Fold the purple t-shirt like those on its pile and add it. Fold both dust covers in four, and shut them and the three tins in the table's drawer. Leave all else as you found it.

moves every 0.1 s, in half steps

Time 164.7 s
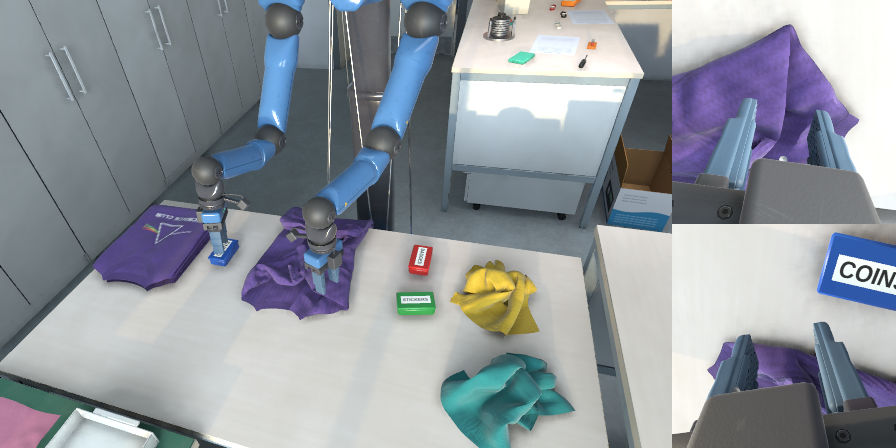C539 R400707480494599484497516599046e433668561 L475717446499600496437496422042e519654516

R500500500501516497500 L498508501504486499500
R500500500501514497503 L498508501504488499500
R501502502499514498500 L498506501502488499500
R501502502499514496500 L499508503502488499500
R500500500499514496500 L498506501503488501500
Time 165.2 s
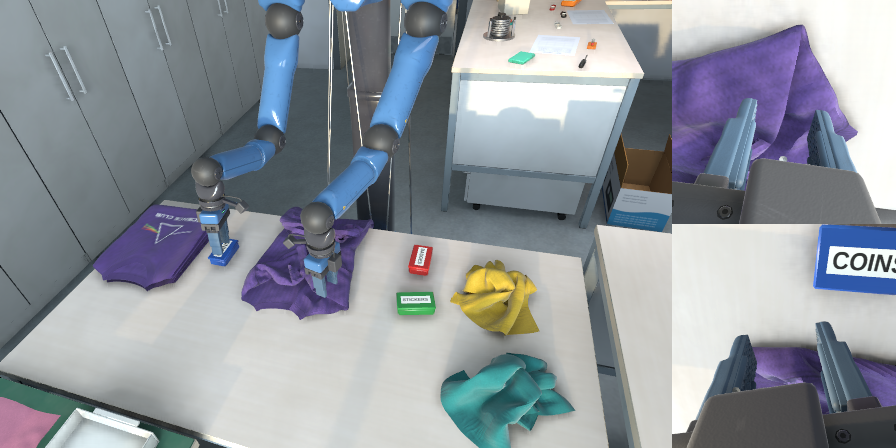C539 R400707480495599485510516598049e433668561 L475719446501600498446499416042e517651514

R500500500499514498500 L498506501501490502500
R502500499499512498500 L498506501500490500500
R502500499501510497500 L498506501502490499500
R500500500501510497500 L498504501502492499500
R501502502500510500500 L498504501502494499500
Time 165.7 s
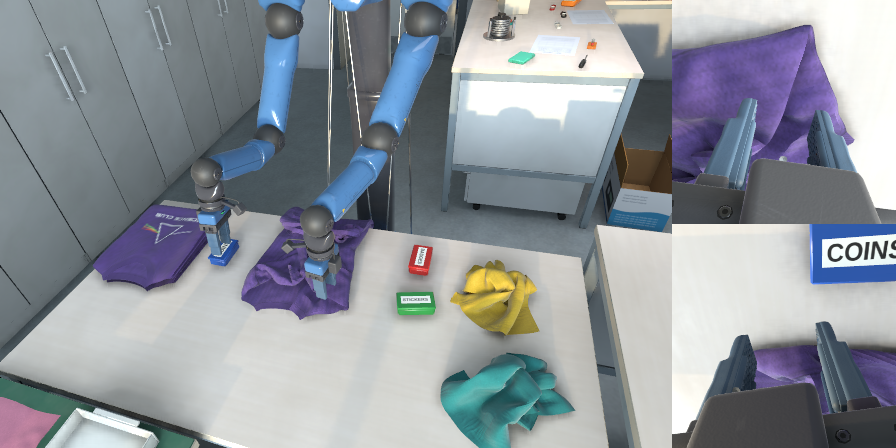C539 R400707480495599486522515596049e433667560 L474721446500600500455500411042e516650513

R501500502 L498502501500496500500
hold
R500498500
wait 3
L502500499
R498500501
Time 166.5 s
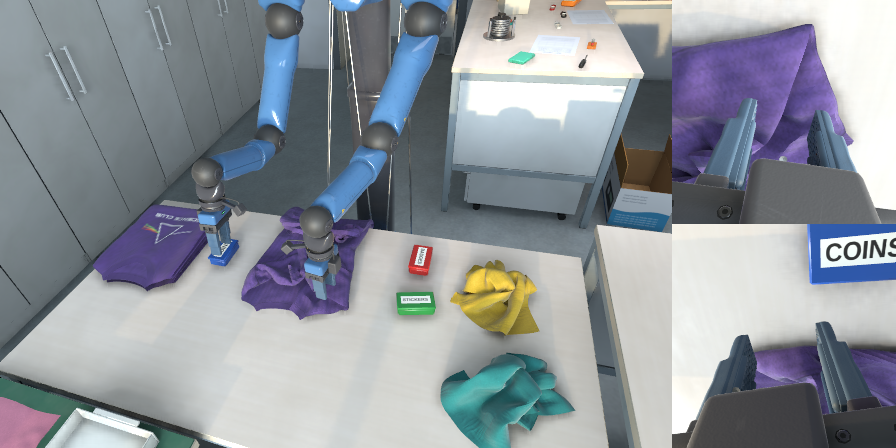C539 R400707480495599486523515596049e433667560 L474721446500600500456500410042e516649513

hold
hold
hold
L499506503498502501500
L499512504496504501500
L501518508496506501500
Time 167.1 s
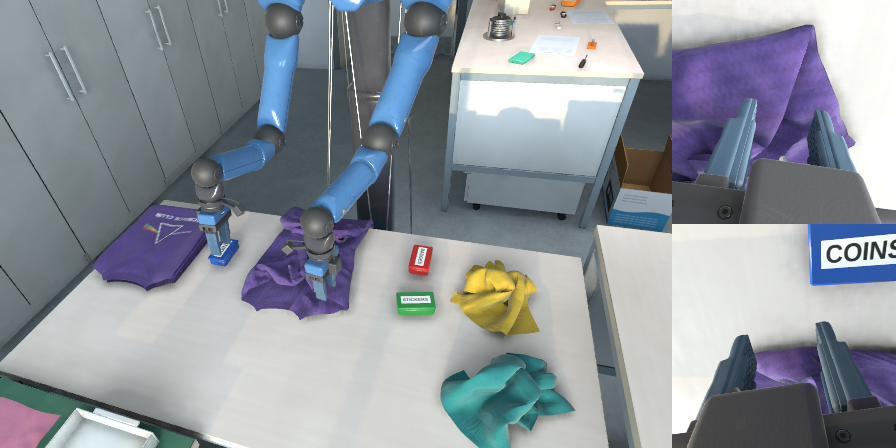C539 R400707480495599486523515596049e433667560 L474722446500600498455499411042e517651514

L501522508494506502500
L499522509492506503500
L499522511494506502500
L501520508494506502500
L500516506496504501500
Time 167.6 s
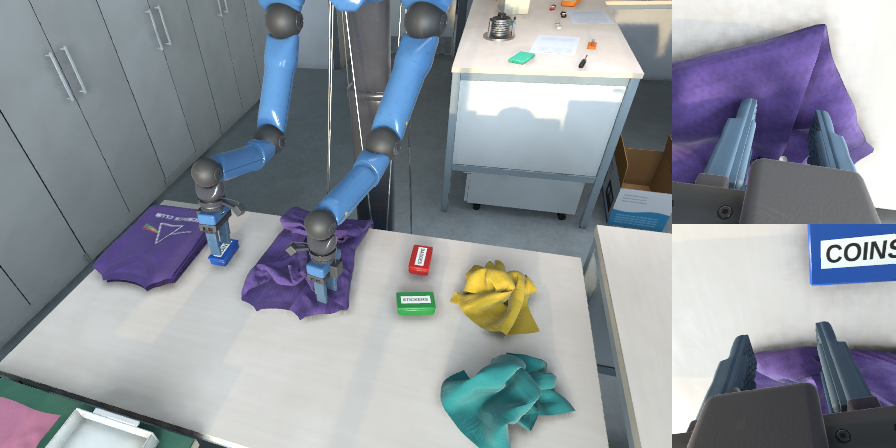C539 R400707480495599486523515596049e433667560 L474728449498600493450493414042e519656518

L499508504498502501500
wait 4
L500500500500500500490
hold
hold
hold
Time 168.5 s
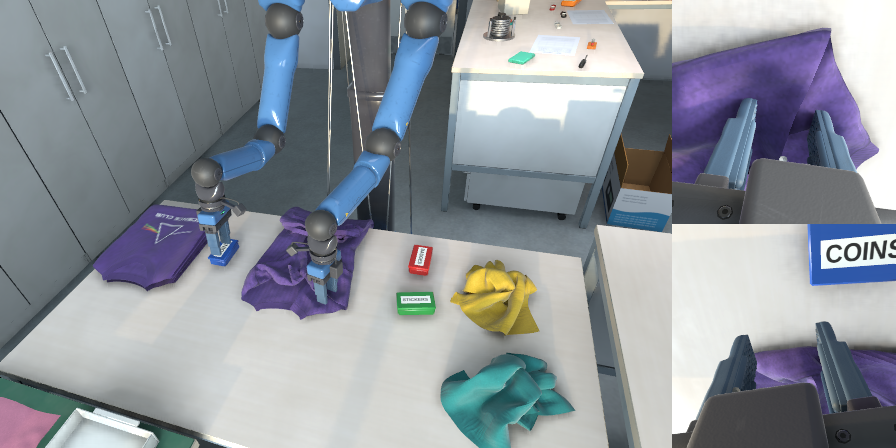C539 R400707480495599486523515596049e433667560 L474730449497600492449492414037e519657519

hold
hold
L500498500500500500490
L503498503500500500490
L504500505501500502492
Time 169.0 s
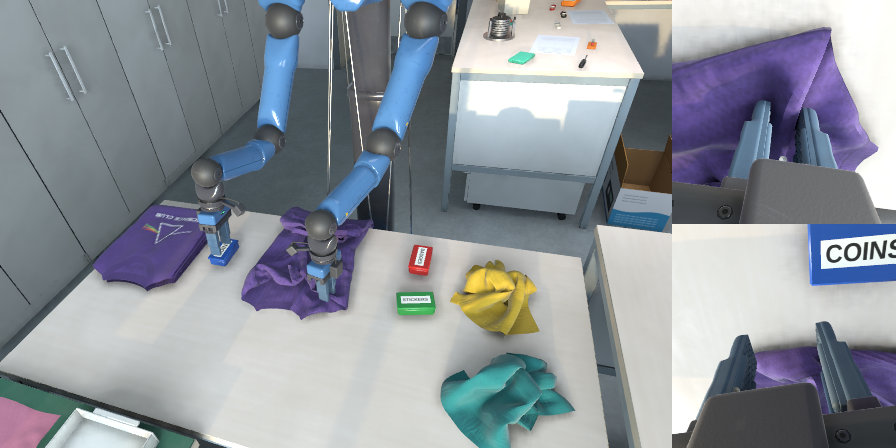C539 R400707480495599486523515596049e433667560 L474729449497600492449492414022e519657519

L505502507
L505500507498500501493
L505500507499500498493
L503498508500500500495
L503498508
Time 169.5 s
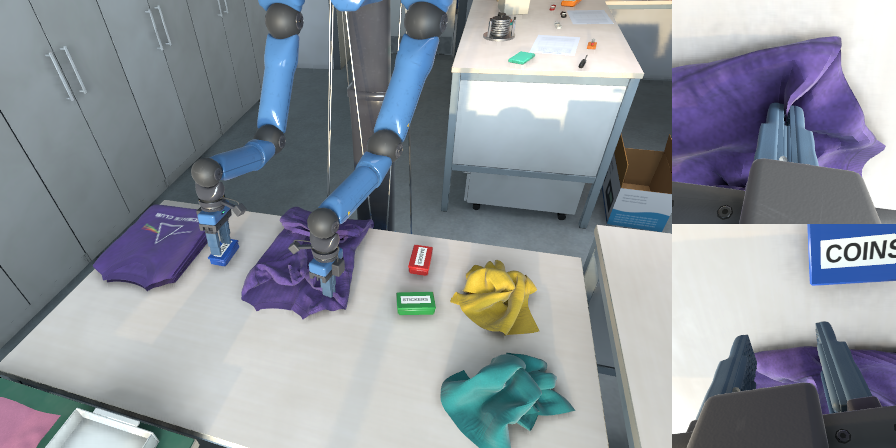C539 R400707480495599486523515596049e433667560 L475729451497600492449492414002e521660522

L505502507
L504500505
L504500505
hold
L501500502
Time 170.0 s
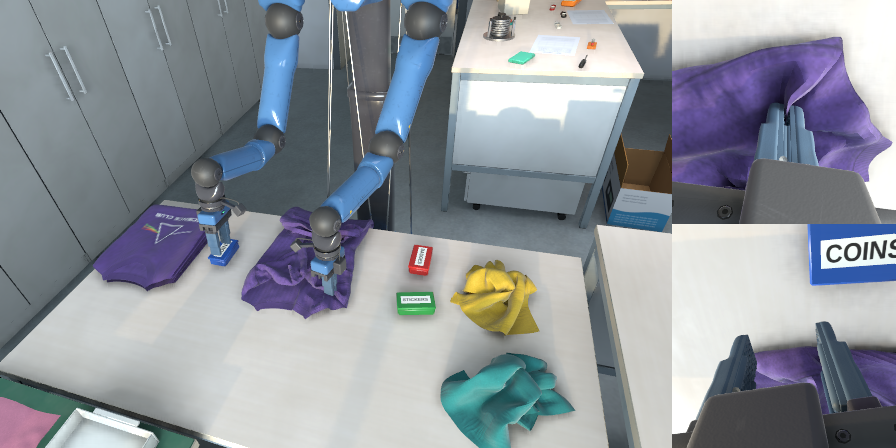C539 R400707480495599486523515596049e433667560 L476730452497600492449491414002e522661523

hold
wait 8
R502498499 L501494502500502500500
R502498499499502498500 L500490500
L502488499499504498500
R502500499 L502486499
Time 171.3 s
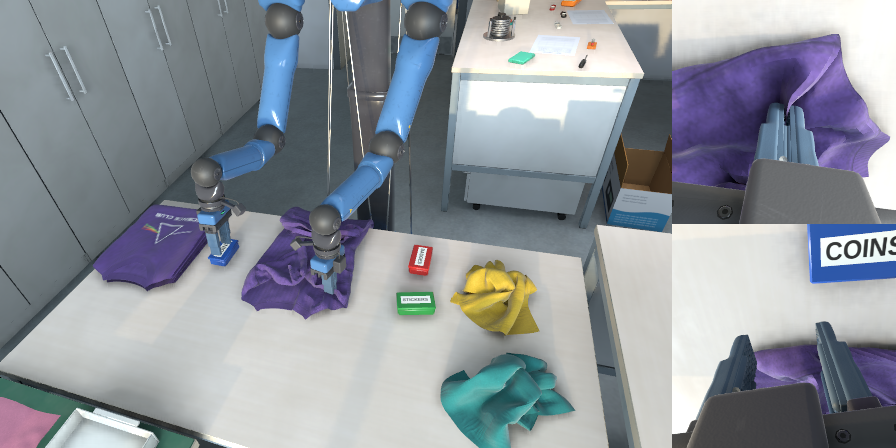C539 R401707480495599485524515596049e433667560 L476728452497600492448492415002e522662523

R504500499500502500500 L502486499500504500500
L502486499500504500500
R504500499500502500500 L504486499498504501500
R506500498 L504484499497506499500
R508498497500502500500 L504484501499506498500
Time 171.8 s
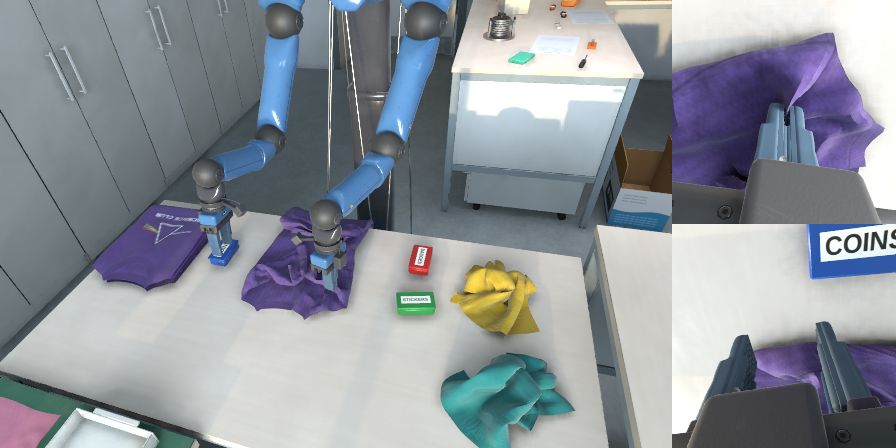C539 R401707479495599486526515595049e433667560 L477725452497600491444491417002e523663524

R508498497 L504482499500506500500
R507500495499502498500 L506482498500506500500
R509500497 L508482497500506500500
R511500496500502500500 L508482497497506499500
R511500496 L508482497497508499500
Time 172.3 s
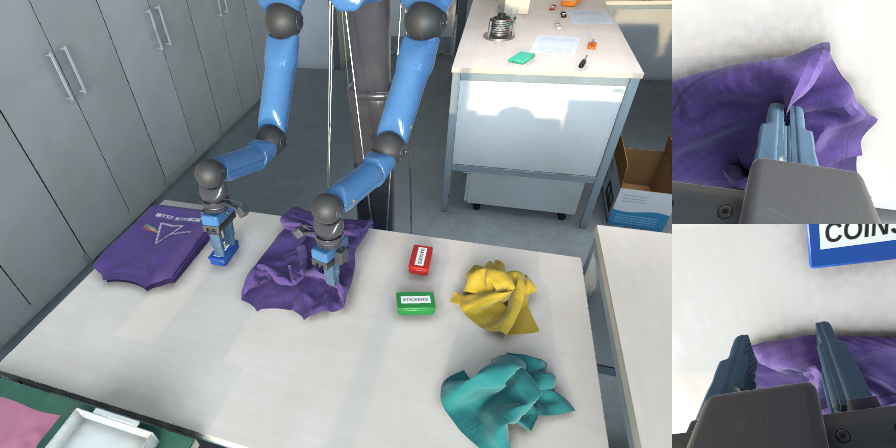C539 R404707478496599486528515595049e434667559 L478719451497599490439491421002e524663524

R511500496500502500500 L508484497497514499500
R513500495 L509484495497520499500
R515500495500502500500 L513482494497526497500
R519500493502502499500 L518480492497530497500
R523502492 L520480491497532497500
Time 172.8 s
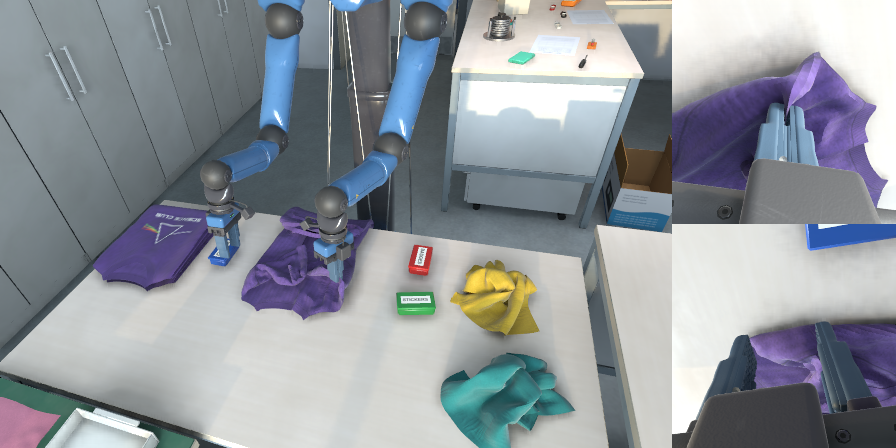C539 R408708477495599486530514594049e436667558 L482714450497599488424490436002e525664525

R525502491501502497500 L521482488497532497500
R527502493 L523482488496532495500
R529502492502502499500 L525482487494532496500
R526504491 L525482487495532498500
R526504491502502499500 L525484487497532497500
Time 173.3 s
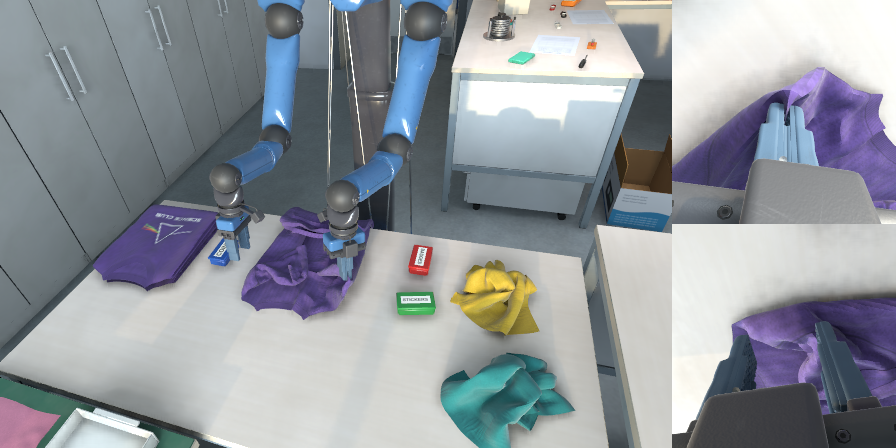C539 R415709474496599488531513594049e438666557 L488710447496599485409491460002e528665524

R528504490 L525488487497532497500
R526504491502500499500 L523492488497534497500
R525504493504500499500 L519494489496532495500
R523504494 L518496492496532495500
R519506493 L518500492496532495500
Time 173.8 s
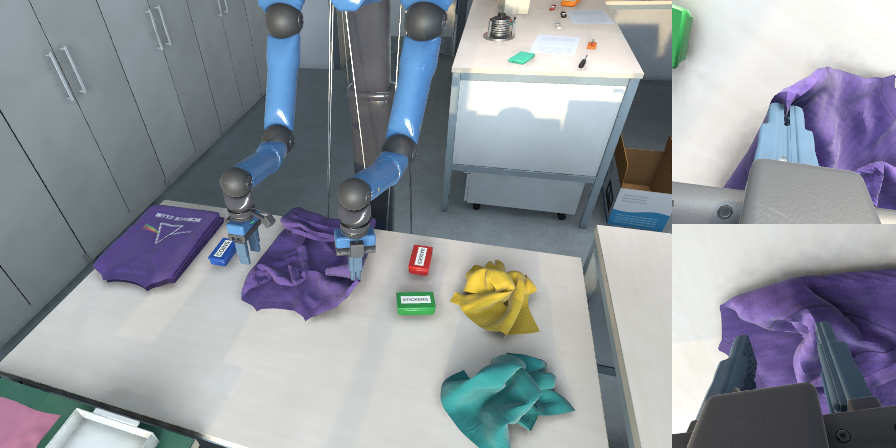C539 R422710472497599490532510594049e441665554 L494707443495599484400494494002e531665524

R519506493502500499500 L518500492498530494500
R519506493 L516500492499530496500
R519504493502500499500 L516500492499528496500
R519506493 L515500495498528494500
R517506494501500497500 L515498495498528494500
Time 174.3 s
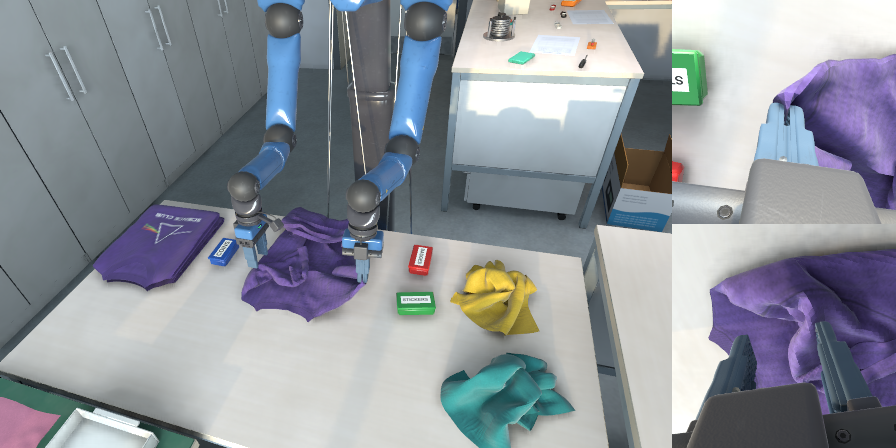C539 R428712470497600492532508594049e443664553 L499708441495598483403498522002e533666523

R516508497 L515500495499526496500
R516508497502500499500 L513500494499526496500
R515508495 L511500494499524496500
R515504495 L511500494497522497500
R513506495502500499500 L511502496497522497500
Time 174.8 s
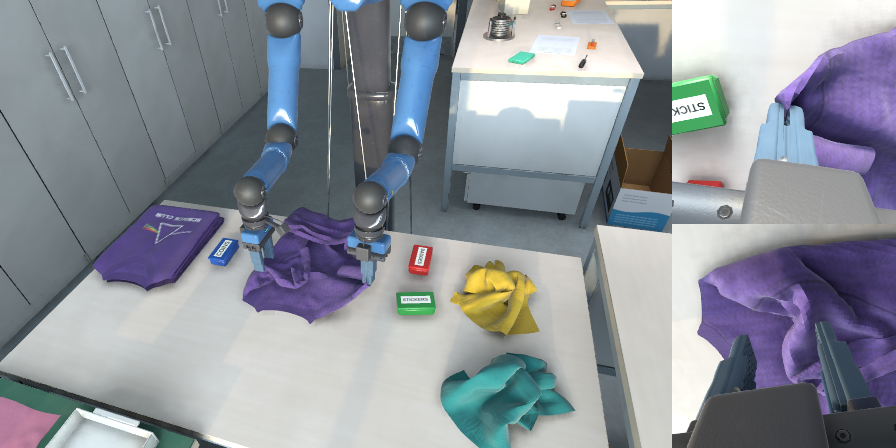C539 R432714468498600493532507594049e444663551 L502708440494598484410502543002e535666522

R511506496 L511502496499520496500
R509504497 L509502497499518496500
R510506499 L508500497499518496500
R509504497502500499500 L508500497499516496500
R508504497 L506500498499512498500
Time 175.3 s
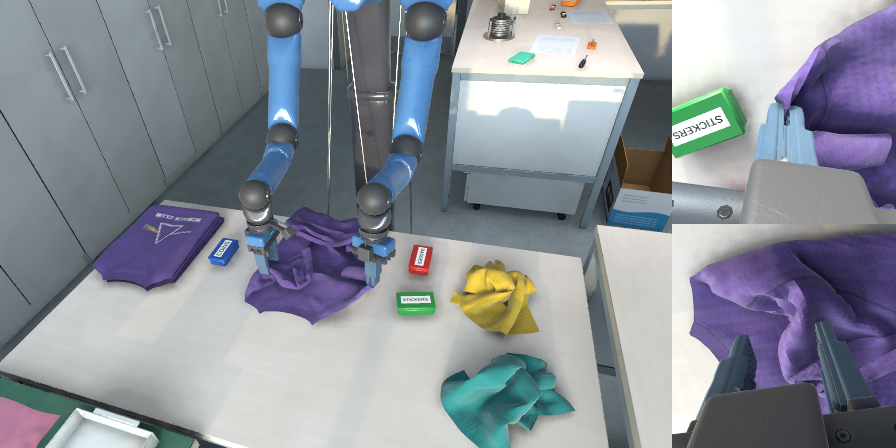C539 R435716467499600495532505595049e445662550 L505708438495598483420506560002e536666522

L504502499500508500500
hold
hold
hold
hold
hold
hold
L500498500
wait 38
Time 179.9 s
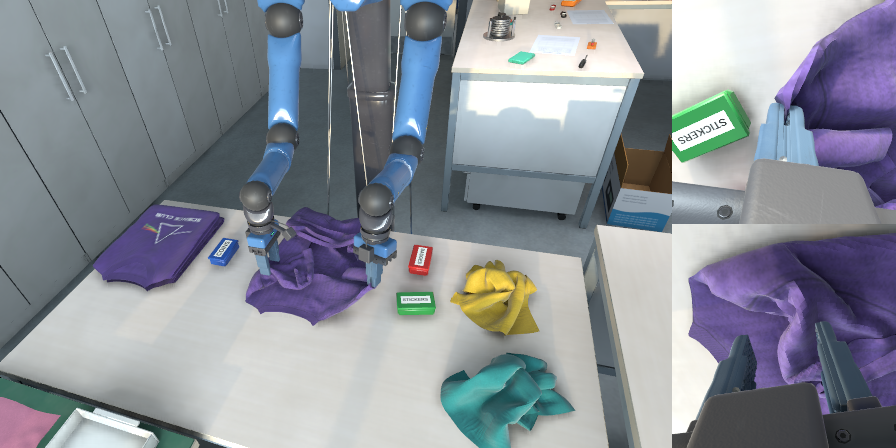C539 R435716467499600495532505595049e446662549 L505709438494598483422506563002e536666522

R508500497500496500500
R513500495500492500500
R519502493500490500500
R521504493501488502497
R519508493501484502500
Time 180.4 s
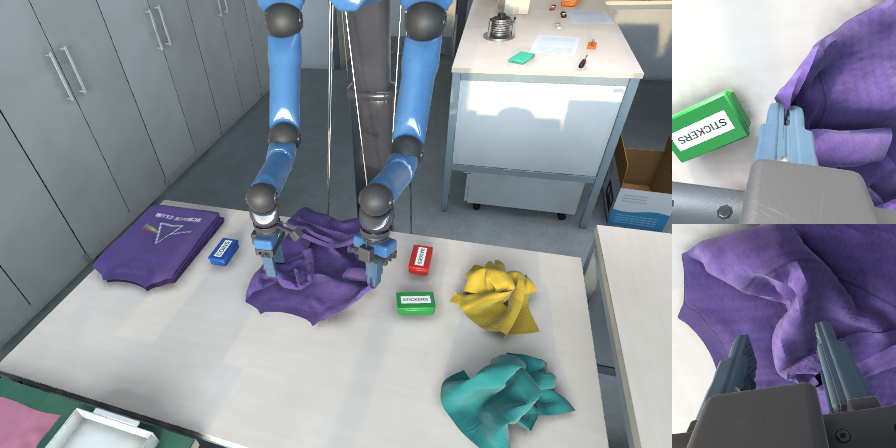C539 R440717466498600495523505597048e447661548 L505709438494598483422506563002e536666522

R517512494500484500500
R515514495500484500500
R511516496501486502500
R508526497498488501500
R506534498498492501500
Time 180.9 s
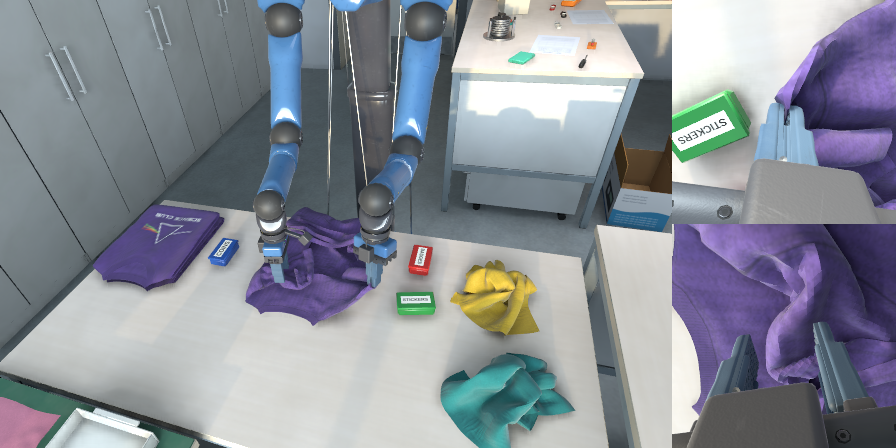C539 R443723464499600495510505599046e449660547 L505709438494598483422506563002e536666522

R504534501500494500500
R502530499500494500500
R500518500
hold
hold
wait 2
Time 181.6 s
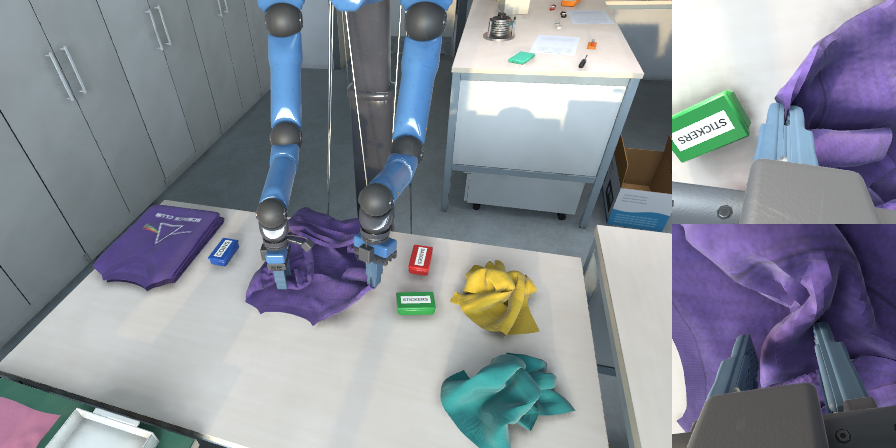C539 R443728464498600495507505600046e449659547 L505709438494598483422506563002e536666522

R500500500500500500489
hold
hold
hold
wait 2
R500498500500500500490
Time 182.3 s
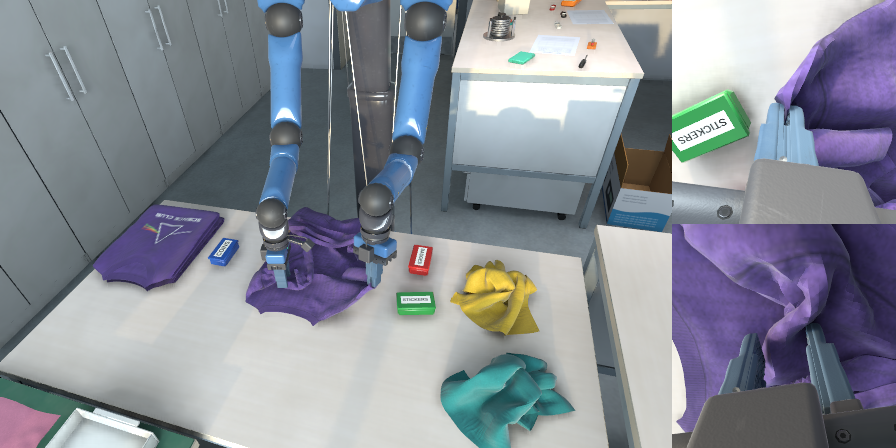C539 R443728464499600495507505600035e449659546 L505709438494598483422506563002e536666522

R501498502500500500490
hold
hold
R500500500500500500490
R500500500500500500490
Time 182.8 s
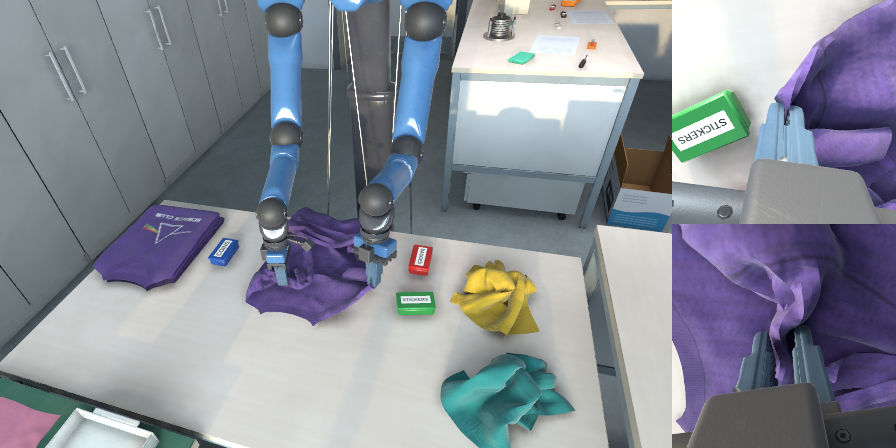C539 R443728464499600495507505600018e449660547 L505709438494598483422506563002e536666522

R501500502500500500503
hold
hold
R500500500500500500493
R500500500500500500491
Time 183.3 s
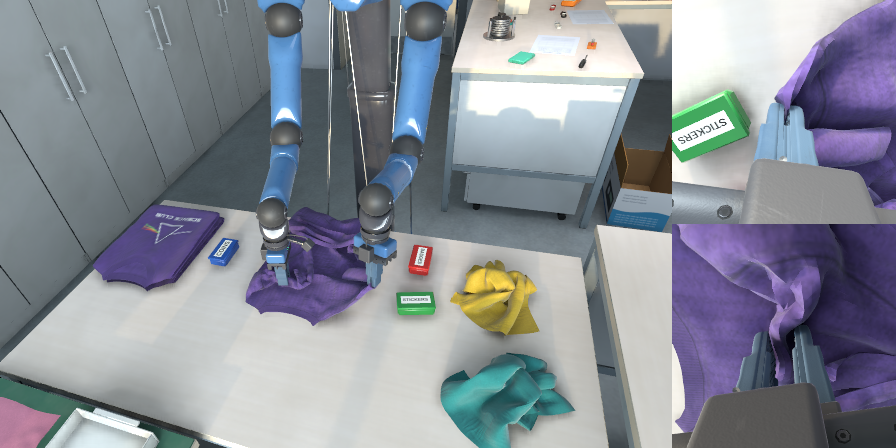C539 R443728465499600495507505600018e449660547 L505709438494598483422506563002e536666522

R501498502500500500491
R501498502500500500491
R500500500500500500495
R500500500
hold
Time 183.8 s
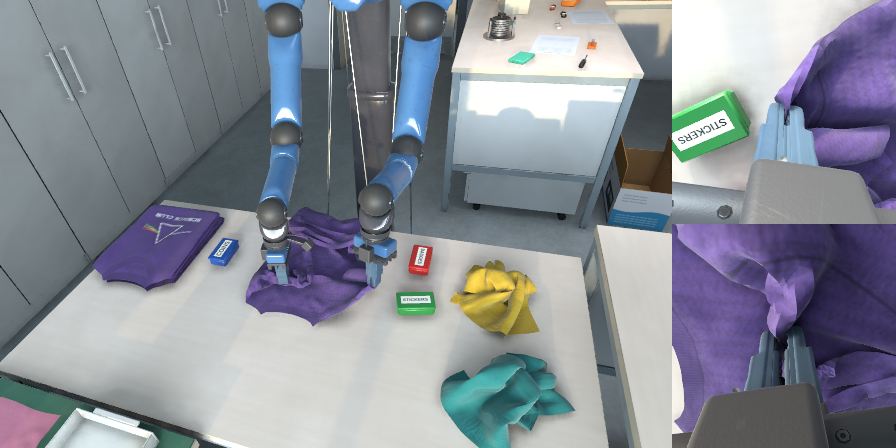C539 R443728465499600495507505600008e449660547 L505709438494598483422506563002e536666522

hold
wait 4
R501500502
hold
hold
R501498502
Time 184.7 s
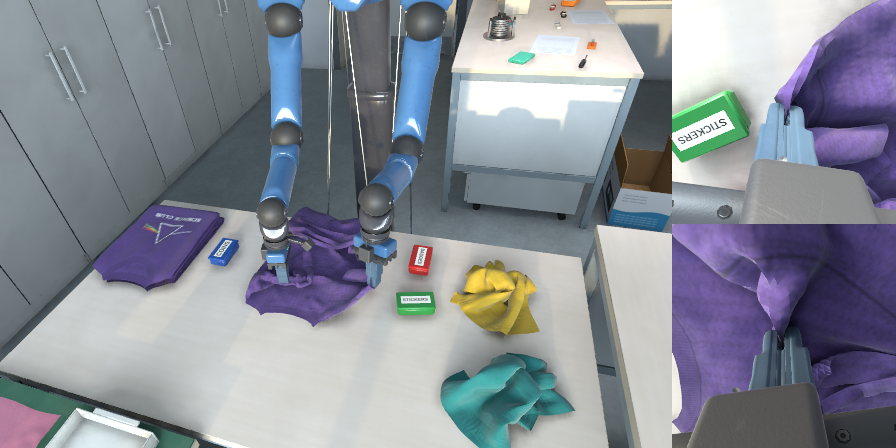C539 R443728465499600495507505600003e449660547 L505709438494598483422506563002e536666522

hold
hold
R500500500
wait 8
R500496500
R501492502500498500500 L500500500499502498500
R499490503498496501500 L500500500499504498500
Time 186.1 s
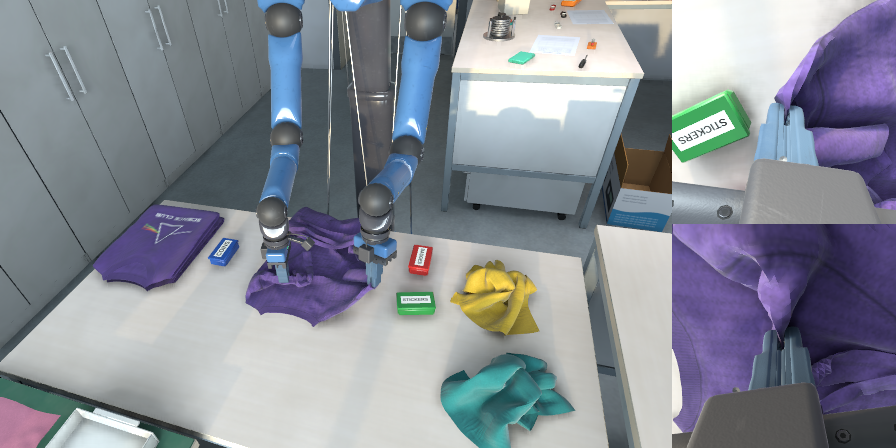C539 R443727465499600495507505600003e449660547 L505709438494598483423506563002e536666522

R498490501498496501500
R498488501501496502500 L500498500498504501500
R496486501501496502500 L500498500498506501500
R496486501498496501500 L500498500499504498500
R496486501498496501500 L500498500499504498500
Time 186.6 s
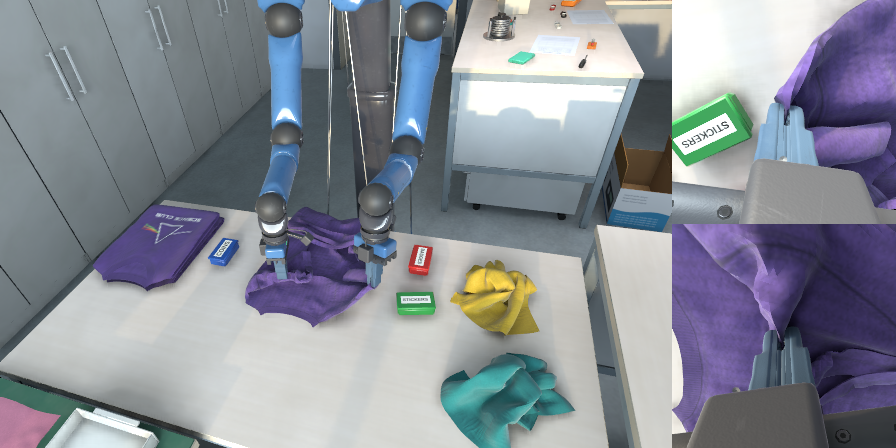C539 R443724465498600494502506600003e449661549 L505709438494598483425507566002e536666522

R496486501498494501500 L500498500499506498500
R494486502498494501500 L501498502500506500500
R494486502501494502500 L500498500500504500500
R494486502501494502500 L500498500499504498500
R494486502498494501500 L500498500497506499500
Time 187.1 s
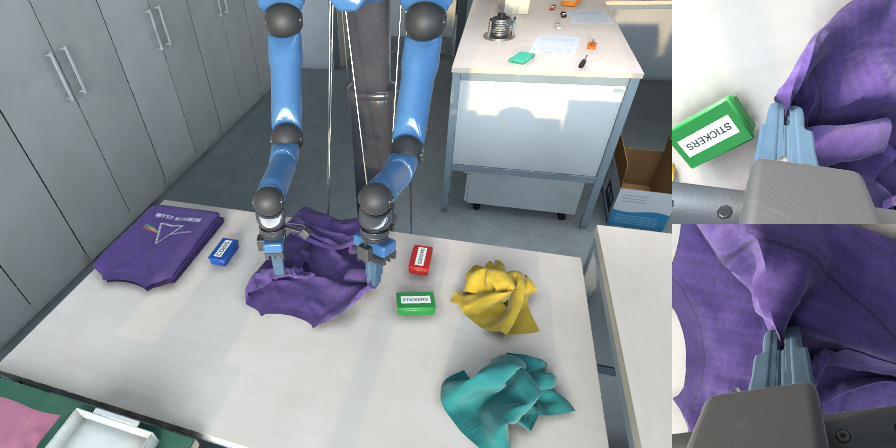C539 R441720466497600493497507600003e449662550 L505708438495598483428508569002e536666522

R492486503498494501500 L500498500497506499500
R491484503498494501500 L500496500499506498500
R491482503498494501500 L500496500500506500500
R492484503499494503500 L500496500500506500500
R492484501499492503500 L500496500497508499500
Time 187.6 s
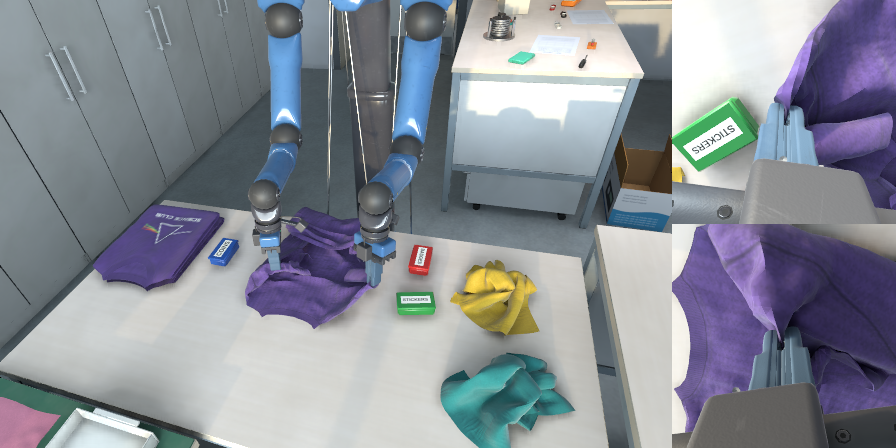C539 R439716466496599490491509599003e448664551 L505708438494598482432509573002e536666522

R490484501499486503500 L500496500497510499500
R486484503498478505500 L501496502497510499500
R485484505498476505500 L501494502497510499500
R482484504498474505500 L501494502497512497500
R480482503498474507500 L500492500497512497500
